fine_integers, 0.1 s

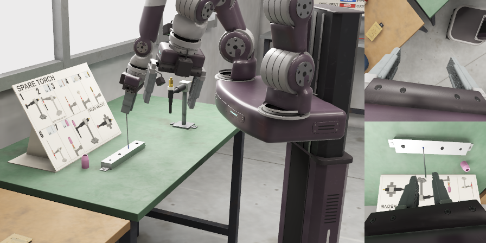R 387 -334 947, 24 -11 -97, 40 92 0, 29. L 371 249 1136, 17 -23 -96, -98 -3 -17, 94. Base. Camera 617 1361 1445, -23 -92 -30, -97 23 3
38697,-33362,94740,5906,28204,-802,2892,37051,24862,113611,21772,-21605,4461,9400,0,0,0

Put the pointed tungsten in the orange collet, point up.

39101,-33409,93306,5856,28154,-872,2892,37112,24818,113647,21779,-21615,4444,9400,4,-4,0
